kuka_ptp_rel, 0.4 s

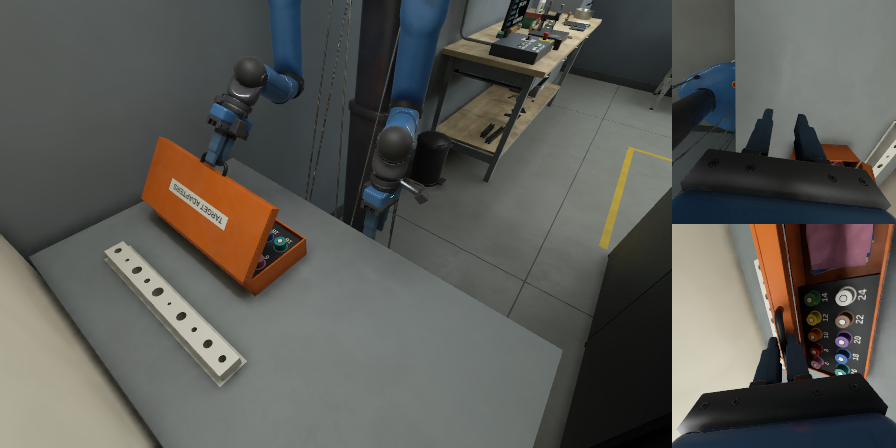R joints -29 -7 128 -18 -84 -65, 472 -78 251, 65 0 -76, -76 1 -65, 13. L joints 24 -21 128 3 -100 -114, 310 307 142, 14 0 -99, 99 0 14, 32. Torso joints 845. Base. Camera 831 585 701, -58 -44 -69, -63 77 4

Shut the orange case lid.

R: PTP_REL {A1 -4.90, A2 -7.92, A3 0.34, A4 -5.57, A5 9.12, A6 7.36}
R: GRIP(12.9)
